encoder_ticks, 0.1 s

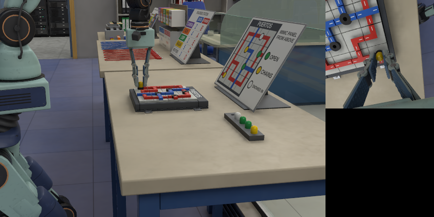R joints -4 25 10 115 -7 41 -57, 450 94 914, 0 0 -100, -97 26 0, 16. Torso joints 350. Base. Camera -74 -1249 1217, 40 88 -27, 91 -42 0
2003,2330,2164,3360,1974,2512,1401,16,350,0,0,2048

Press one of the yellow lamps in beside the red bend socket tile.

2006,2326,2166,3360,1977,2517,1398,9,350,0,0,2048
